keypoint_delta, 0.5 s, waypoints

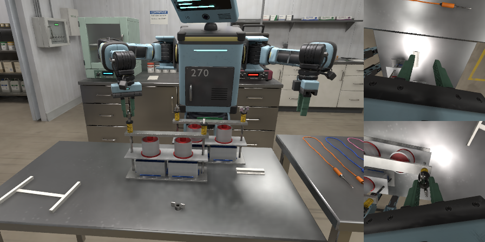R -215 308 910, 0 100 0, -95 0 -33, 21. L 454 281 860, 0 100 0, -19 0 -98, 42. Base. Camera 587, 0 35 94, 100 0 0

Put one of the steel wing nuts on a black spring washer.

R500514500480499493519499507 L500500500 B500500500
